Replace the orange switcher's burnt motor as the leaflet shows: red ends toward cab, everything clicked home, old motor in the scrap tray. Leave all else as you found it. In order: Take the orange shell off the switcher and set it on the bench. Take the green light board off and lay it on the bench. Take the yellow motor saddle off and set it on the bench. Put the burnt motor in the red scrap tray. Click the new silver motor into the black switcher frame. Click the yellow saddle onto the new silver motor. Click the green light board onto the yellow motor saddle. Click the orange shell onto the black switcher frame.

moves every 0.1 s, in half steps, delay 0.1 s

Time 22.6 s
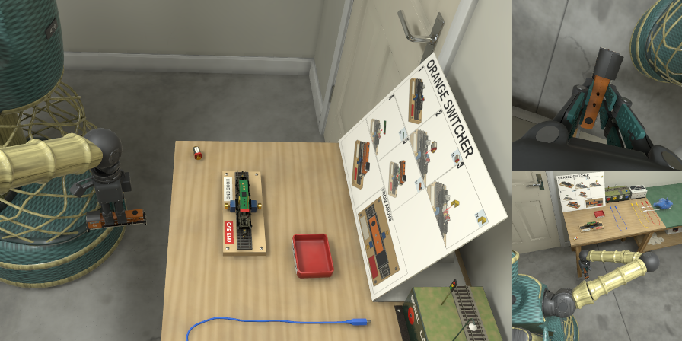C548 R431761451501600501473499596023e360646370

R516392490498468502500
R515394493500466502500
R517394492500466500500
R515394493500466500500e474488503
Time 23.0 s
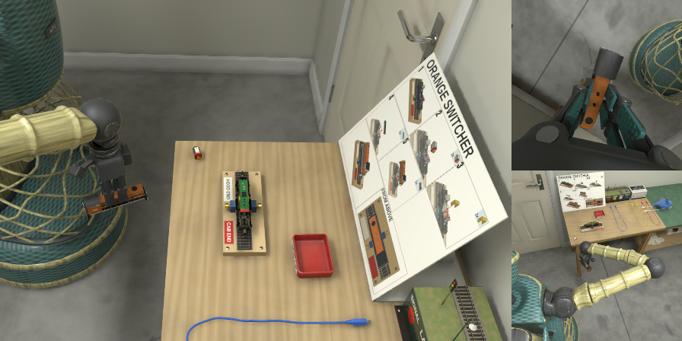C548 R434737449500600501450500587023e350642370

R515394493498466500500
R517394492498468500500
R522394489500466502500
R530398486500464502500
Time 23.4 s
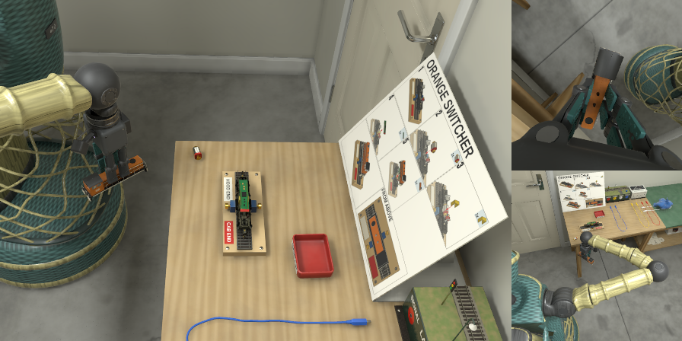C548 R437714447501600500430500572023e346637371

R543406479500460500500
R556416472500458500500
R572432465500456500500
R583452456498458500500
